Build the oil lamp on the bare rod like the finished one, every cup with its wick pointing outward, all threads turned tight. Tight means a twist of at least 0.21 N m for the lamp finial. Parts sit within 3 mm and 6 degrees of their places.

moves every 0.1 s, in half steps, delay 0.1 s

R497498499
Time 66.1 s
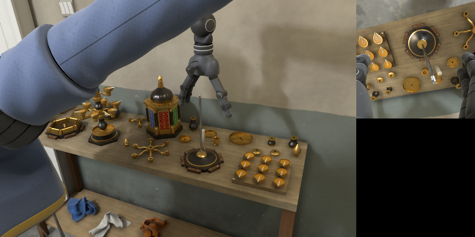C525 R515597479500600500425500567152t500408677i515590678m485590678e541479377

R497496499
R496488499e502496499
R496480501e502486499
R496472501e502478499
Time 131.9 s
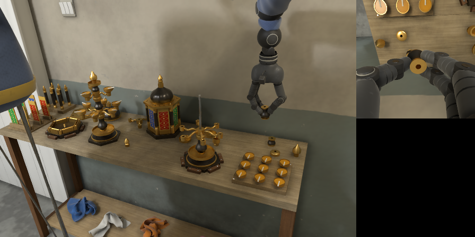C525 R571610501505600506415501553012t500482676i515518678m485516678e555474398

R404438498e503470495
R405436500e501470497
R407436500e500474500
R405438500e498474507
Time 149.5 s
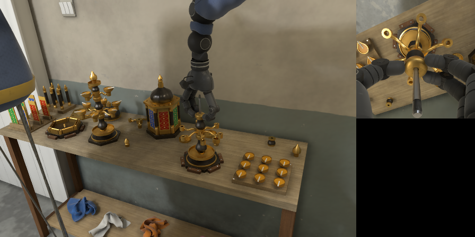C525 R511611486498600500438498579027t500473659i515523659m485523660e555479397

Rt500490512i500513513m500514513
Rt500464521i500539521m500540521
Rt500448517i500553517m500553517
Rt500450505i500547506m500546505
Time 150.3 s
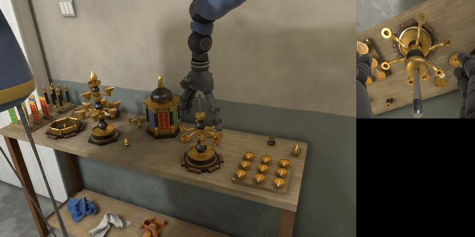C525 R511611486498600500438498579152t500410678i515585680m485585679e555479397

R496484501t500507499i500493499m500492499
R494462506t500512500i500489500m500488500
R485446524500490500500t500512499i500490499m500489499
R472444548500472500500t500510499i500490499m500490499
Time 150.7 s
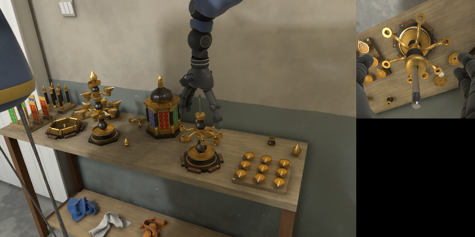C525 R511608486498600501438498579142t500416677i515581679m485581679e555477397

R460452570500454500500t500507500i500489500m500489500e483468575
R454462583499442498500t500506500i500488500m500488500e476470592
R448472589499438498500t500506500i500488500m500488500e469476601
R443480589499440498500t500507500i500488500m500488500e464484601
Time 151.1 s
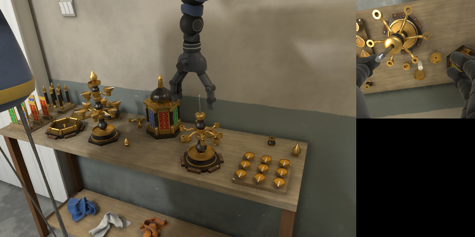C525 R504598500498600500417498556118t500427677i515568678m485567678e552470411

R439484588500440500500t500508500i500488500m500488500e458488601
R437490589500440500500t500508500i500488500m500488500e455488599
R437492589502442499500t500509500i500488500m500488500e452490594
R437494589502444499500t500509500i500488500m500488500e445492594
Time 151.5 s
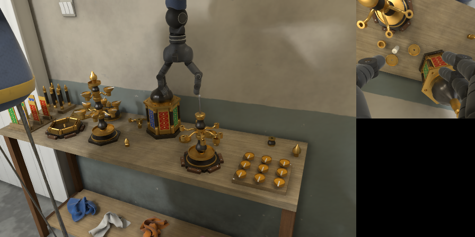C525 R492595519498600499401499515094t500436677i515553678m485553678e543467434

R434498587502444499500t500510500i500488500m500488500e441492594
R431498589502442499500t500509500i500488500m500488500
R429506585502442499500t500511500i500488500m500489500
R428514579502442499500t500512500i500495500m500495500
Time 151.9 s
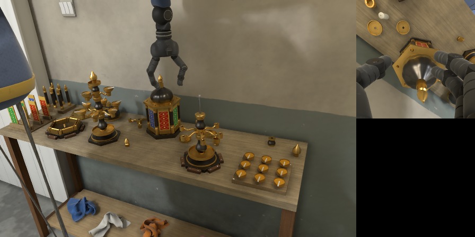C525 R479595538499600499404499472068t500448677i515539678m485538678e531464455

R427518577502440499500t500512500i500495500m500496500
R423528572502438499500t500512500e420506582
R422538564502436499500t500501500m500498500
R422546558502436499500t500503499i500495499m500495499
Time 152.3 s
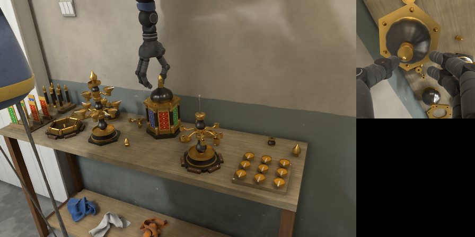C525 R464600555499600498425499434047t500462677i515531678m485532678e515465473

R427556552502438499500t500501500i500499500m500499500
R429566547502436499500t500505500i500498500m500498500
R442572541504436499500t500502500i500502500m500502500
R453578537504436501500i500501500m500501500e427538548
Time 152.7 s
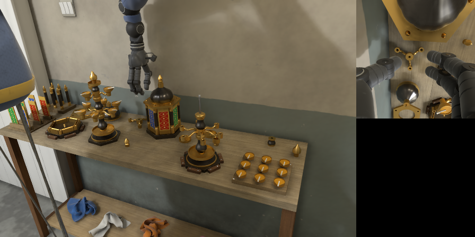C525 R449612566500600498464499407041t500465676i515529678m485529678e497470487

R467586532503442501500t500502500i500502500e439562533
R476592529502448499500i500501500e455598517
R487592519502462499500e472612503
R500576513502482499500e480590496
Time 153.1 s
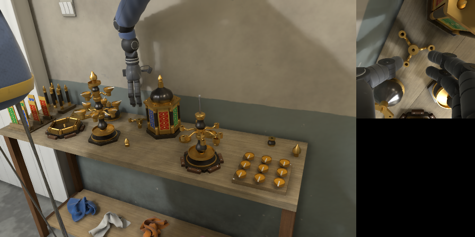C525 R441630574500600499506499400040t500467676i515530678m485530678e484482495

R506552506e487562494
R502524499
hold
hold
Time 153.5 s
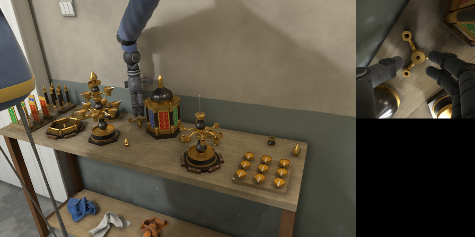C525 R441642576500600499514499401039t500468676i515530678m485530678e481495494

hold
hold
hold
R501500497
hold
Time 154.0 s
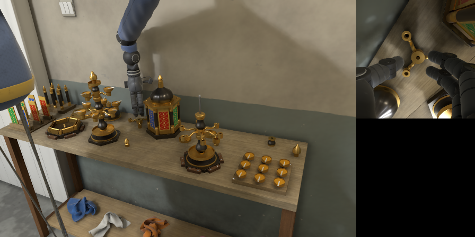C525 R441642576500600500514500401039t500468676i515531678m485530678e482495494

R499498498
hold
hold
R494516496
R492532494500498500500
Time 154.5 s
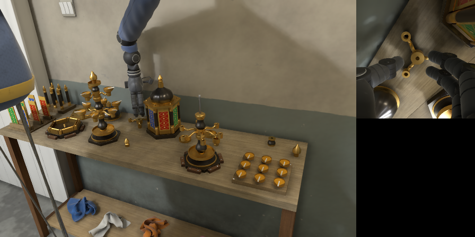C525 R441642576500600500514500401039t500468676i515531678m485530678e482495494

R492540494
R495534497e486544496
R495530497e492546490
R499522498e493540492
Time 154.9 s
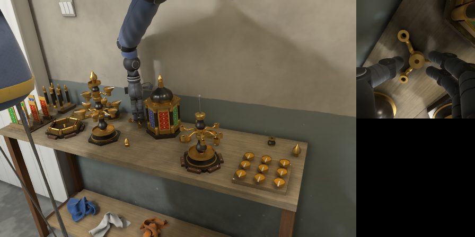C525 R440650575500600500515500401039t500468676i515531678m485530678e479502494

R499510498
hold
hold
Rt500504500i500496500m500496500
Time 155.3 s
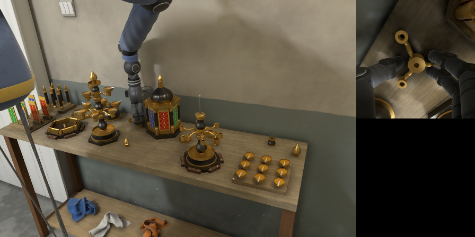C525 R440653575500600500515500401039t500468676i515531678m485530678e479506492

Ri500495500
Rt500504500m500496500
Rt500504500i500495500m500496500
Rt500504500i500495500m500496500
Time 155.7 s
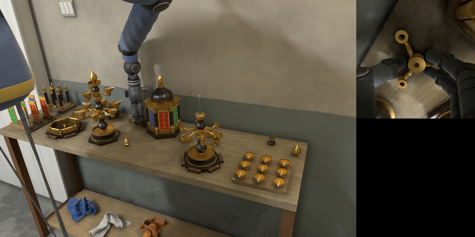C525 R440653575500600500515500401031t500472676i515526678m485526678e479506492

Rt500504500i500495500m500496500
Rt500504500i500495500m500496500
Rt500504500i500495500m500496500
Rt500499500i500501500m500496500
Rt500502499i500498499m500499499
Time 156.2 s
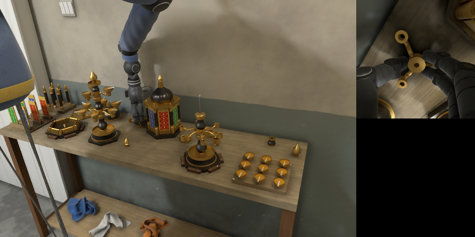C525 R440653575500600500515500401022t500476677i515521678m485521678e479506492

R498500501t500507498i500495498m500496499
Rt500511497i500492498m500494498
Rt500508497i500494498m500495498
Rt500508497i500493498m500494498
Rt500509497
Ri500492498m500493498
Rt500510497
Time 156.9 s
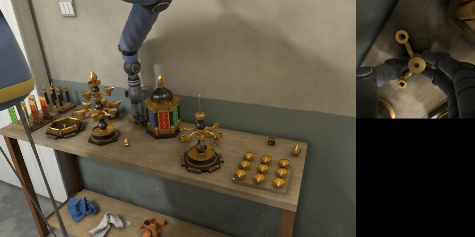C525 R440653576500600500515500401019t500478676i515520678m485520678e479506493

R497496499m500492498
R497478499t500511496i500492497
R497456497
R494428494
R489412485500504500500
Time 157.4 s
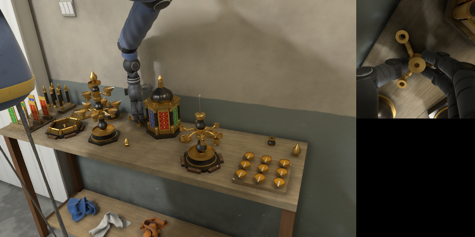C525 R440649575500600500515500401019t500478676i515519678m485520678e481504492

R492398475500510500500
R494396464498514501500
R499396454498518501500
R503402446498518501500
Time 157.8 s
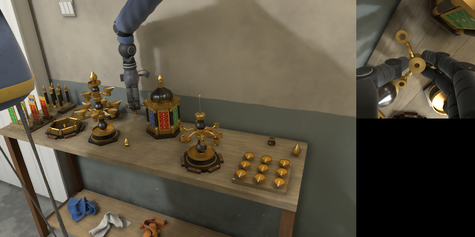C525 R439629571501600501509501400019t500478676i515519678m485520678e491491490

R511406439498518501500
R518410433498518501500e562446460
R526418428498516501500e563450456
R534426425498516501500e565456449
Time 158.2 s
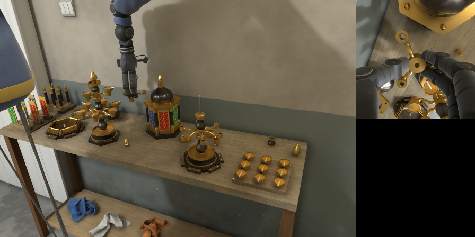C525 R441609558501600501496501400019t500478676i515519678m485520678e505479481

R543438422498518501500
R554444421498518501500
R559456419496516501500
R566460419496516501500
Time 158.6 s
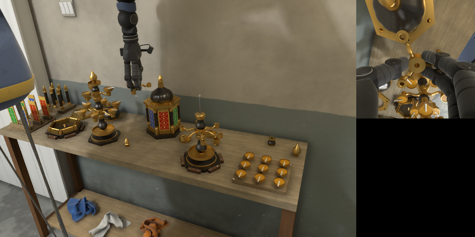C525 R450596542501600502484502401019t500478676i515519678m485520678e520470468

R568466420498516501500e567478416
R571468421498516501500e564474413
R571472423498516501500e554458416
R573474423497516499500e545444421
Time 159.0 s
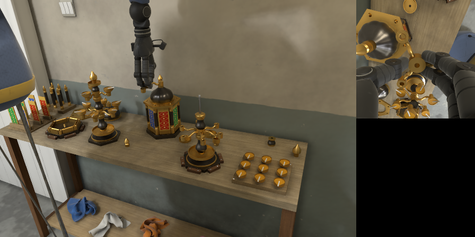C525 R465589525500600501472501404019t500478676i515519678m485520678e534465450

R573476423497516499500e547458413
R573476423498516501500e549476401
R575482422498514501500e549488395
R576482424497512499500e542490399
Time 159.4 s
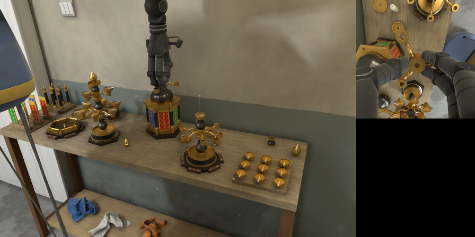C525 R481584508500600501461501408019t500478676i515519678m485520678e544456431

R561486437e533494415
R544490454m500491496e523496435
R521492474e511496465
R504496492
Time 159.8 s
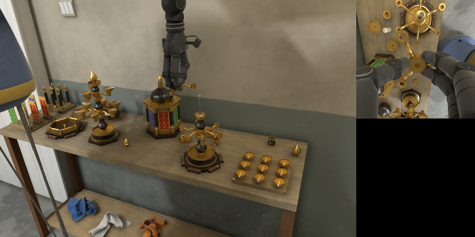C525 R495582494500600500456501410019t500478676i515519678m485520678e551454412

R498496501500502500500
hold
hold
hold
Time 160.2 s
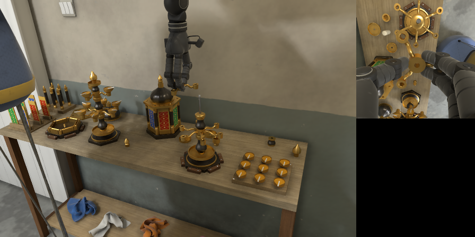C525 R496581493500600500456500410019t500478676i515519678m485520677e551454411

hold
R494496502
hold
hold
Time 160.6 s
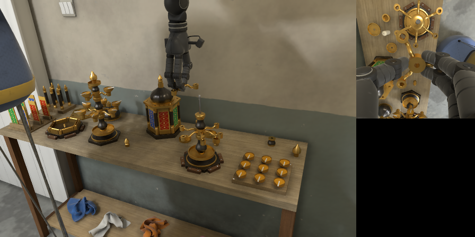C525 R496581493500600500456500410019t500478676i515519678m485520677e551454411

hold
R506498494
R516498490499498498500
R530500483
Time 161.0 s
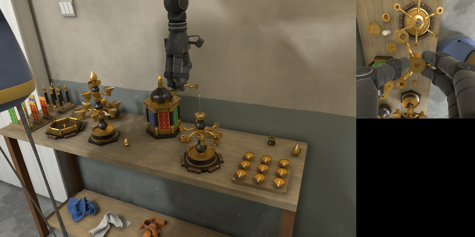C525 R496581493500600500456500410019t500478676i515519678m485520677e551454410

R542500480497498499500
R549500475
R547500476497498499500e510498461
R535500480e507496470
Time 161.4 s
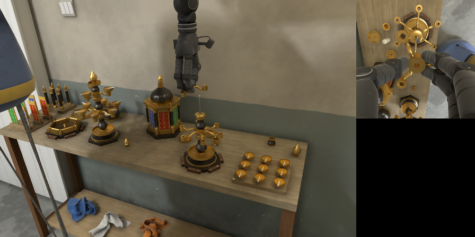C525 R505582489501600499457500410019t500478676i515519678m485520677e553454403

R523500488
R511506494499500498500
R501510497
R497512499
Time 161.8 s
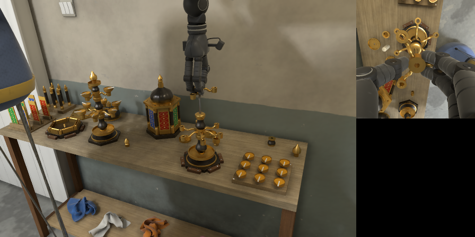C525 R512583486501600498458499409019t500478676i515519678m485520677e554454399

R497510499
hold
R496500499
hold
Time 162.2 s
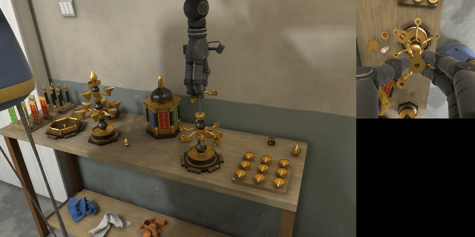C525 R512586486502600498457499410019t500478676i515519678m485520677e554455399

hold
R496522499
R497548499
R497562499
